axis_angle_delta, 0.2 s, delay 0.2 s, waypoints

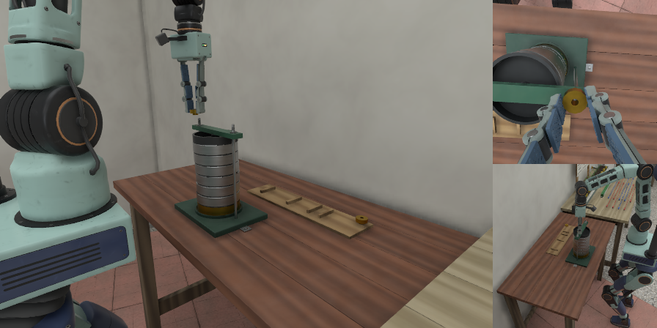R 391 205 302, 0 0 -100, -31 95 0, 28. Base. Camera -24 -561 373, 59 76 -27, 79 -62 -2

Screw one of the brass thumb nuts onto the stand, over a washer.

position: 1.1 0.4 -0.2; rotation: 0.04 -0.99 -0.16 0.1; gripper: 0.0
base: 0.0 0.0 0.0
